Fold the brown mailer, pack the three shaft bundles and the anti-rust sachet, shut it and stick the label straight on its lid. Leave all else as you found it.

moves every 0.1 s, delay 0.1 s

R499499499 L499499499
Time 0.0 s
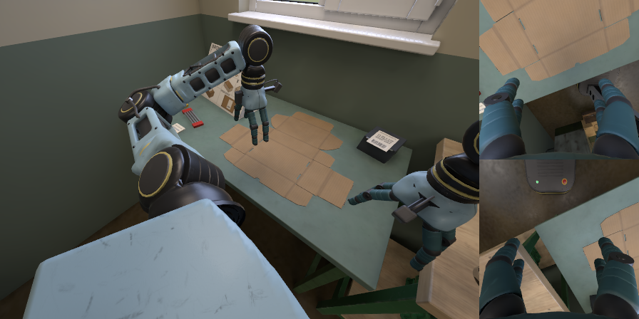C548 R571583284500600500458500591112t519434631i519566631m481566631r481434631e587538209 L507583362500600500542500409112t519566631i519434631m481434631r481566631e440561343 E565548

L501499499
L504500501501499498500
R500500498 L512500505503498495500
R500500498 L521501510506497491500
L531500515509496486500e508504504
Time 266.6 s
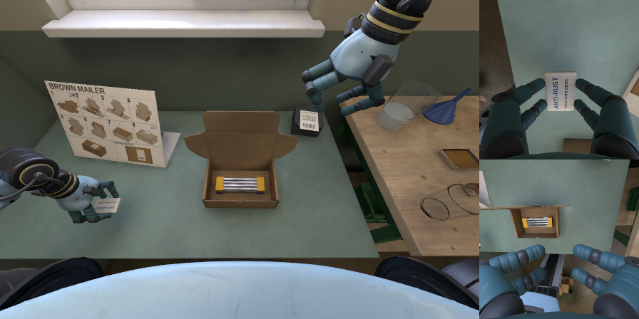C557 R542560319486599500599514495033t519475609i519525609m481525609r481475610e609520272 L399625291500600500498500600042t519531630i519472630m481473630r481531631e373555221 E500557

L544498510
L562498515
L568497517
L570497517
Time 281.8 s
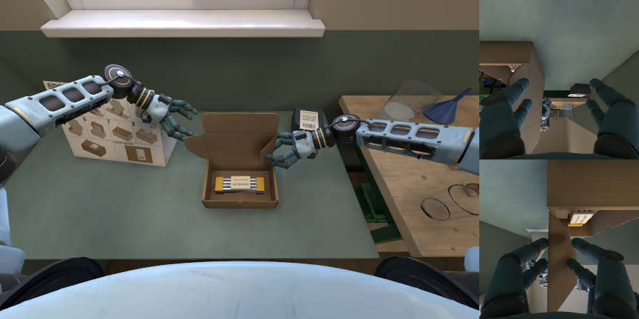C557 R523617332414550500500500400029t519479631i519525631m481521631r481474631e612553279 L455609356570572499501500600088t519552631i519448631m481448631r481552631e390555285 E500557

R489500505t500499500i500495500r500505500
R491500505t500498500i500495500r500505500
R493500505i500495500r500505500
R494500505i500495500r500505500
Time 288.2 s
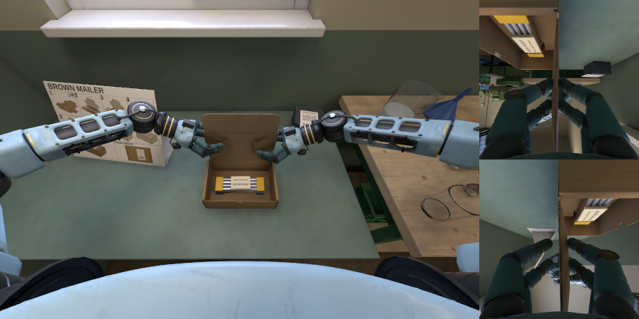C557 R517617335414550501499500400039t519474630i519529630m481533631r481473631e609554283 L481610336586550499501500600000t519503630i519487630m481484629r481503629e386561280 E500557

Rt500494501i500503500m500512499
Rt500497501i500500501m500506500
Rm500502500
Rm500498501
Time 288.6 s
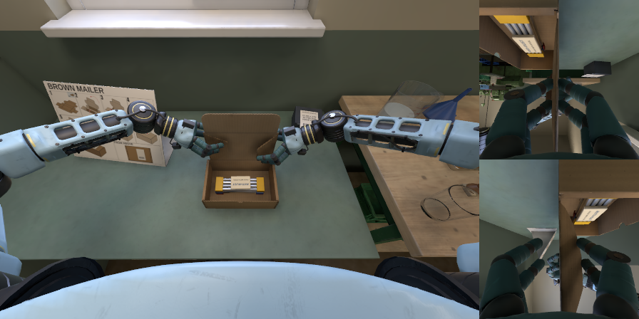C557 R517617335414550501499500400049t519468631i519533631m481544630r481468631e609554283 L481610336586550499501500600000t519503630i519487630m481484629r481503629e386561280 E500557

R508499499m500496501r500499500
R523497499m500494501
R537495499m500493500
R546494499m500493500
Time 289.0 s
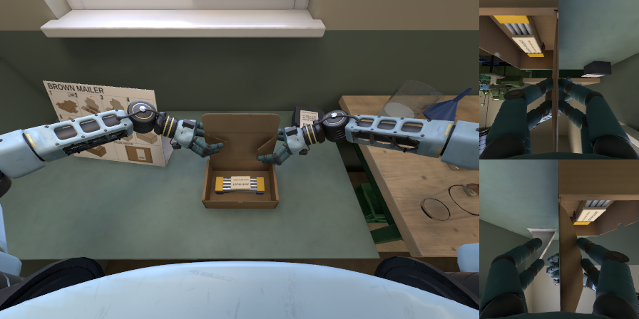C557 R521617335414550501499500400049t519468631i519533631m481541631r481468631e611553280 L481610336586550499501500600000t519503630i519487630m481484629r481503629e386561280 E500557

R548494498m500493500e515495480 Li500538473r500467472
R549495498m500496500
R541485501500500496500m500496500
R527469507501500489500m500498500
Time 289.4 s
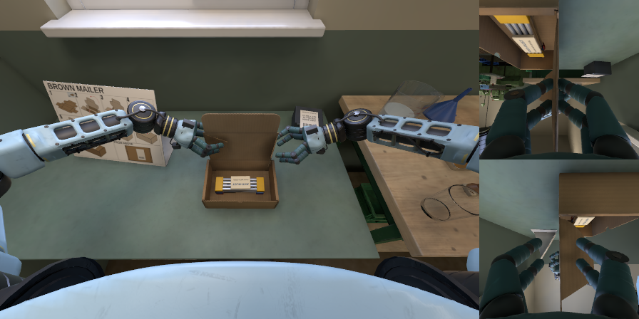C557 R538614335414551501499500400049t519468631i519533631m481534631r481468631e616552273 L481609336586550499501500600000t519503630i519487630m481484629r481503629e386561280 E500557

R513453512503500482500
R504444515504501478500
R501440516504501476500
R500439516504501476500e487457509
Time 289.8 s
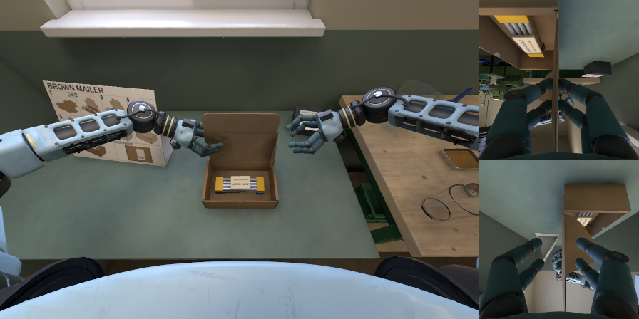C557 R541601339424565503499503400049t519468631i519533631m481533631r481468631e616542272 L481609336586550499501500600000t519503630i519487630m481484629r481503629e386561280 E500557

R498441516504501475500e481455513
R494446515503501475500e475454516
R485455514503502475500
R473468513502502475500
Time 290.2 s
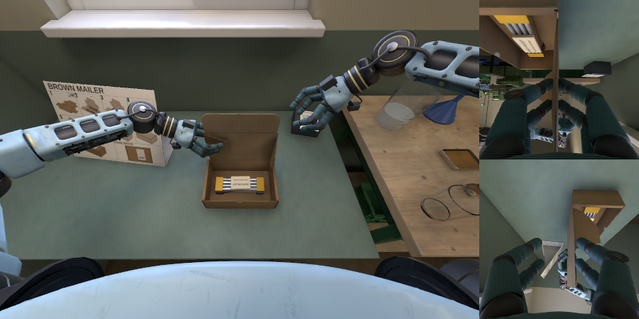C557 R541584344444583506499507400049t519468631i519533631m481533631r481468631e610528276 L481610336586550499501500600000t519503630i519487630m481484629r481503629e386561280 E500557

R462480512501502475500
R454489512501502475500
R448496510501502476500
R442501507501502476500
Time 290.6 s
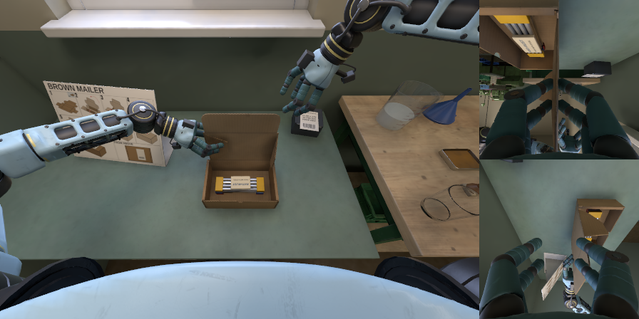C557 R530578349469595508499508400049t519468631i519533631m481533631r481468631e592516286 L481610336586550499501500600000t519503630i519487630m481484629r481503629e386561280 E500557

R437505503501502478500e416483527
R433509500501502479500e411491522
R442507490501502484500 Lr500467473
R462501476501501490500
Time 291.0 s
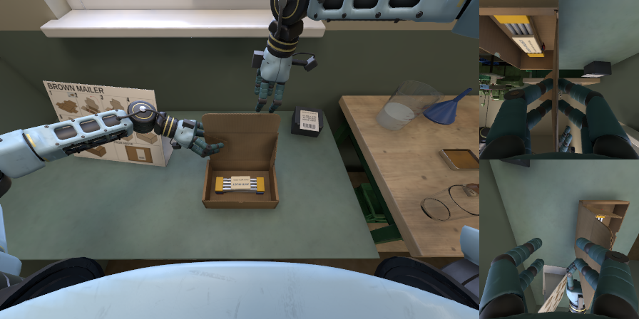C557 R511579351494600508499508400049t519468631i519533631m481533631r481468631e565511294 L481610336586550499501500600000t519503630i519487630m481484629r481503629e386561280 E500557

R483497463
R496499456
R501506455
R501514457 Lm500535478r500468474
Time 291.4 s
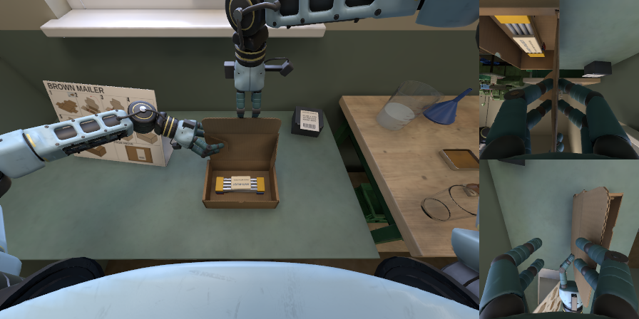C557 R504579340500600510499510400047t519468631i519531631m481531631r481468631e564506290 L481610335586550499502500600000t519503629i519487630m481483630r481502629e386561280 E500557

R501523463 Lr500469475
R501531470i500503500m500503500
R501531479i500506501m500506501
R501522487i500508501m500507501 Li500538472m500537477r500470476
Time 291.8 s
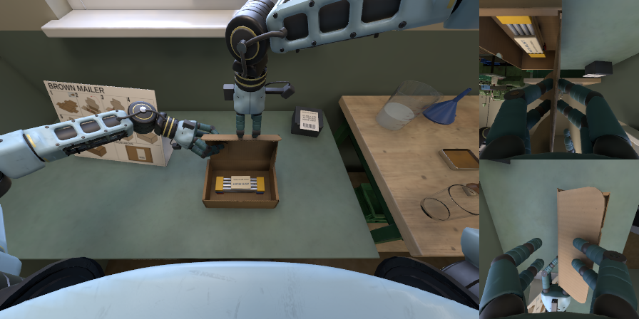C557 R504587330500600510499510400044t519468631i519527630m481528630r481468631e566505289 L481610335586550499502499600000t518503629i519487630m481482630r481502629e386561280 E500557

Rm500508501
Ri500508501m500508501
hold
hold
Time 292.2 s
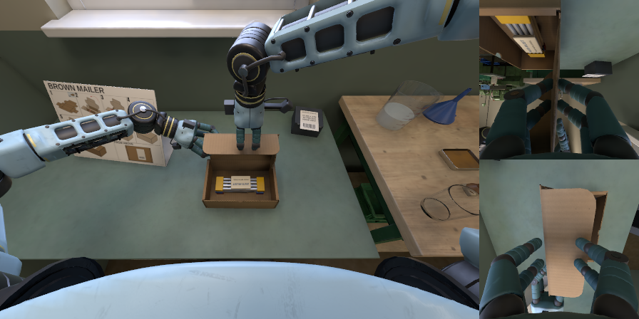C557 R504591327500600509499509400049t519468631i519533631m481533631r481468631e566506289 L481610336586550499502499600000t518503629i519486630m481482630r481502629e386561280 E500557

hold
Lt500480488i500531481m500529485r500476483
Ri500502500m500502500 Lt500493496i500511495m500511496r500491495
Rm500501500 Lt500501500i500499500m500499500r500501500
Ri500501500 Lt500503500i500497500m500497500r500503500
Lt500505500i500496500m500496500r500505500
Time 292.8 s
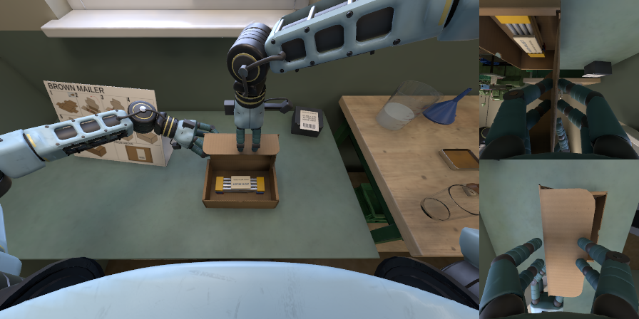C557 R504591327500600509499509400051t519468631i519535631m481535631r481468631e566506290 L481610336586550499501500600005t518505630i519484631m481480630r481504629e386561280 E500557

Rm500500501 Lt500523501i500483500m500483501r500523501
Ri500499500m500499500 Lt500521501i500480499m500479500
Li500487500m500480500r500517501
Ri500498500m500498500 Lt500505500i500499500m500486499
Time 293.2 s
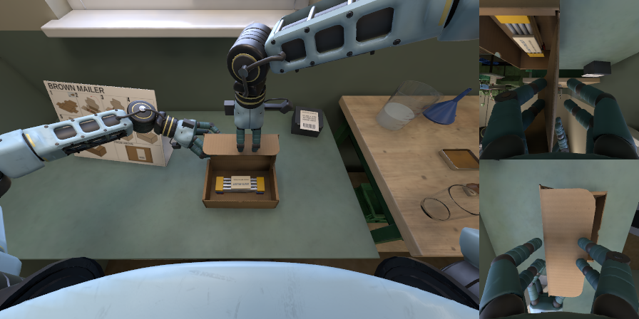C557 R504591327500600509499509400051t519468631i519535631m481535631r481468631e566506290 L481609336586550499501500600041t518525631i519468631m481463631r481522631e386561280 E500557

Ri500498500m500498500 Li500506500
Ri500498500m500498500 Lm500497499r500502500
Ri500498500m500498500 Li500505500m500506500
Ri500498500m500498500 Li500505500m500512501
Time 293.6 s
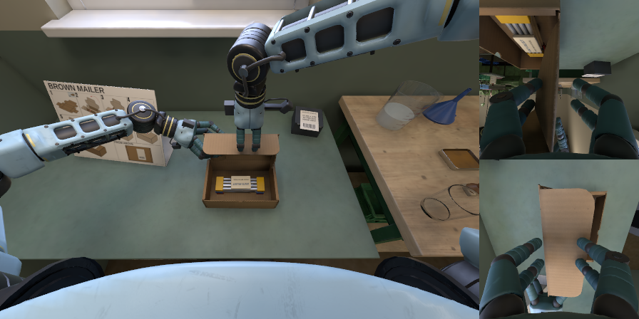C557 R504591327500600509499509400050t519468631i519533631m481534631r481468631e566506290 L481609336586550499501500600042t518528631i519469631m481454630r481527631e386561280 E500557

Rm500498500 Lm500515501
Rm500498500 Li500505500m500513501
Lm500512500
Li500500501m500510500
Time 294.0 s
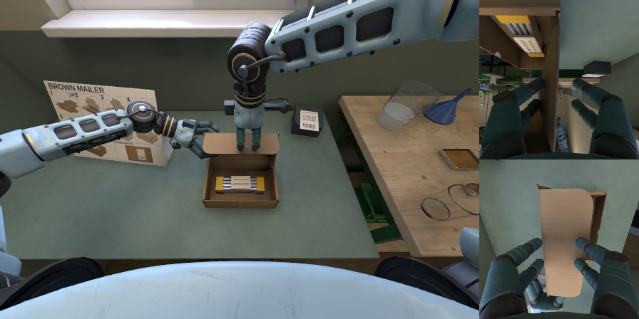C557 R504591327500600509499509400048t519468631i519532631m481532631r481468631e566506290 L481609336586550499501500600038t518528631i519473631m481466631r481528631e386561280 E500557

Li500498500m500508499
L498499499m500507499
L483498499
L466496500
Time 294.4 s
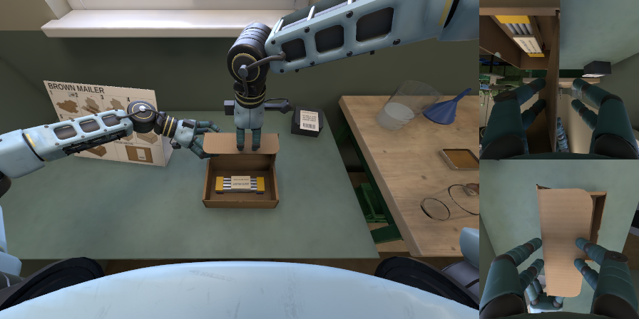C557 R504591327500600509499509400048t519468631i519532631m481532631r481468631e566506290 L481609336586550499501500600039t518528631i519472631m481472631r481528631e386561279 E500557

L452495500m500503500
L449495499m500502500
Ri500501499m500500499e507512509 L462496499m500501500
R501501500m500501500e516526517 L479498499m500498500
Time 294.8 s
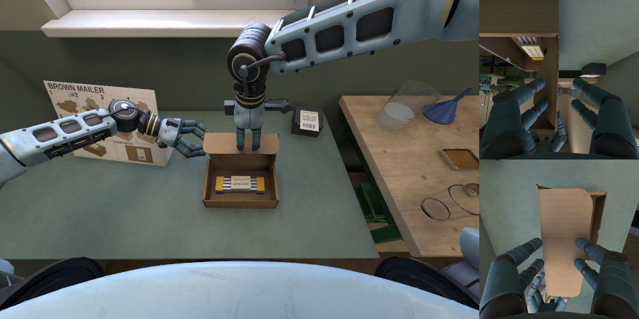C557 R504591327500600509499509400048t519468631i519532631m481532631r481468631e567506290 L467608336586550500500499600040t518528631i519472631m481475631r481528631e381559272 E500557

R501501500e523540523 Lm500497500
Ri500501500e524549525
Ri500500501e521553523 Lm500498500
Rm500499500e517556521
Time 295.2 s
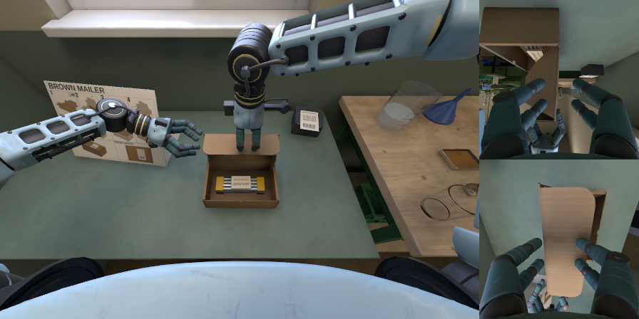C557 R503591327500600508500508400049t519468631i519533631m481533631r481468631e574520297 L463608336586550500501500600040t518528631i519472631m481473631r481528631e380559271 E500557

Re512557518 L499499499
R502511498e509549513 L486498499
R502523494 L470497499
R502531485 L468497499
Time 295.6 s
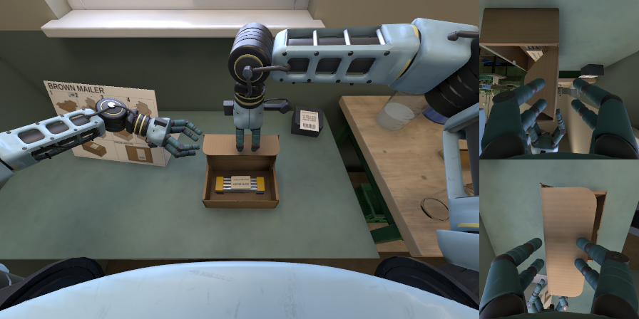C557 R503592327500600508500508400049t519468631i519533631m481533631r481468631e577535302 L461608336586550500501500600040t518528631i519472631m481472631r481528631e379559270 E500557

R502531475 L479497499
R502529469
R502529468501500500500
R502530469505500500500
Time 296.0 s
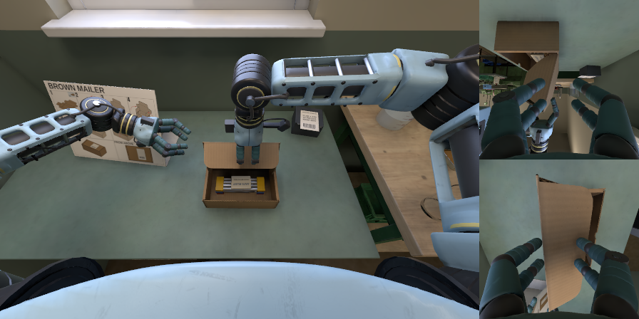C557 R504601319500600509499509400049t519468631i519532631m481532631r481468631e579539302 L454607336586550500501500600040t518528631i519472631m481472631r481528631e379558268 E500557

R501532470510500500500m500501501
R501532473516500500500
R501532475519500500500
R501529479519500500500m500498500r500501501
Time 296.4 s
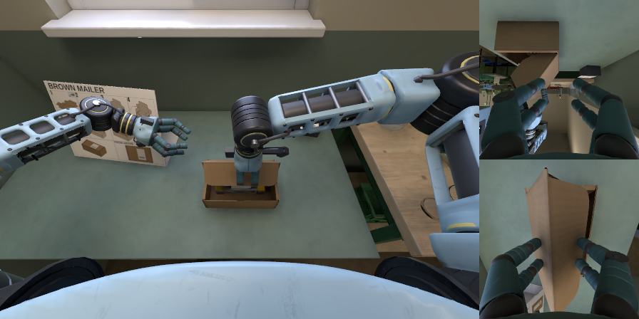C557 R504611311501598521499521402051t519467631i519534631m481534631r481467631e577541303 L454607336586550500501500600040t518528631i519472631m481472631r481528631e378558268 E500557

R501526484517500500500m500499500
R501525488516500500500t500504500i500493499m500493499r500506500
R502524491515500500500t500507499i500490498m500489498r500510498
R501518493512500500500t500506499
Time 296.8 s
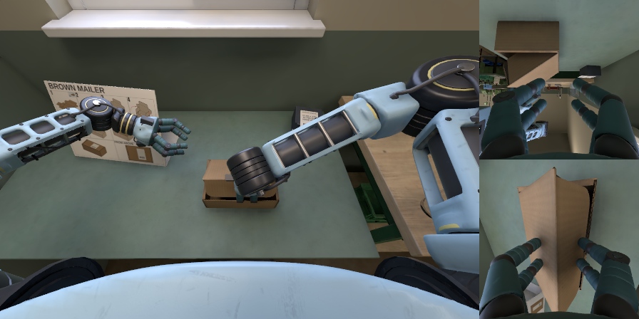C557 R504619306501592540499540408050t519468631i519534631m481535631r481468631e571544305 L454607337586550500501500600040t518528631i519472631m481472631r481528631e379559269 E500557

R501511496r500507499
Rm500493499
Rt500501500i500496500m500496500r500503500
Ri500498500m500498500r500502500
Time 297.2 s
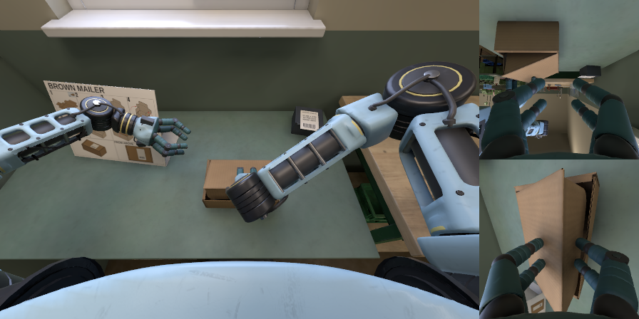C557 R504623304501588547499547412045t518470631i519531630m481531631r481470631e569546306 L454607336586550499501500600040t518528631i519472631m481472631r481528631e379558268 E500557

Rt500499500i500499500m500499500r500501500
Ri500500501m500499500
Rm500500499r500501500
Ri500500501m500500499r500499500 L502500499
